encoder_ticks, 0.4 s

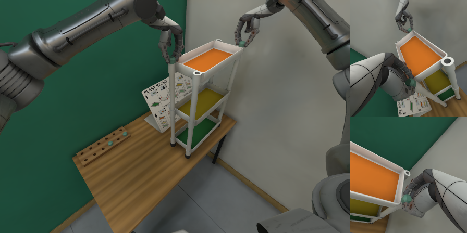R joints 62 72 -28 84 81 -81 6, 710 -483 546, 2 0 -100, 96 28 2, 18, tips 16 34 133, 26 68 135, 6 68 134, -11 46 60. L joints 90 25 -52 91 76 -77 26, 636 -144 546, 1 -1 -100, -53 85 -2, 18, tips 16 -33 133, 26 -67 135, 6 -68 134, -11 -47 60. Torso joints 692. Base. Head -15 45. Camera 127 -21 773, 68 -18 -71, -26 -97 0
2759,2872,1725,3001,2974,1121,2113,18,16,34,133,26,68,135,6,68,134,-11,46,60,3077,2330,1458,3089,2918,1173,2343,18,16,-33,133,26,-67,135,6,-68,134,-11,-47,60,692,0,0,2048,1877,2561

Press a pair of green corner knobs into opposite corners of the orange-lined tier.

2775,2868,1720,2989,2978,1102,2109,3,19,63,121,23,52,129,6,53,128,-11,45,61,3087,2328,1461,3080,2929,1160,2340,3,19,-65,121,23,-51,129,6,-52,128,-11,-46,60,690,0,0,2048,1877,2561
